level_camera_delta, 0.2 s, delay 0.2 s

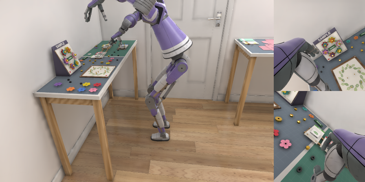R -215 464 1720, -5 100 -3, -100 -5 -5, 28, tips 16 17 107, 16 77 107, 7 43 74, -10 40 66. L -264 166 1286, 0 100 0, 99 0 -16, 96, tips 15 12 123, 21 -106 124, 4 -106 125, -13 -107 122. Base. Camera 1346, -2 48 88, 100 5 0

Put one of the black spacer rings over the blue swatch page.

R513548489502469499501t500500500m500500500r500500500 L500500500 B500500500
